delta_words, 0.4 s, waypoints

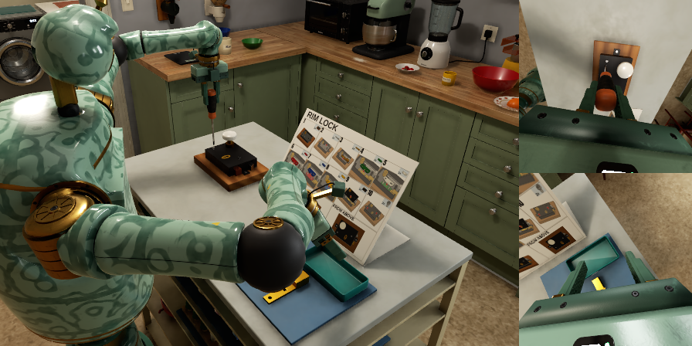R 162 624 739, 56 81 16, 26 1 -97, 70. L -158 542 1363, 0 100 -1, 88 0 48, 28. Base. Camera 797, 0 52 86, 100 0 0

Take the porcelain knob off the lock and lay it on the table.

R left 1 down 1 near 1 L right 12 up 18 near 28 cw 9 close 28 B500500500
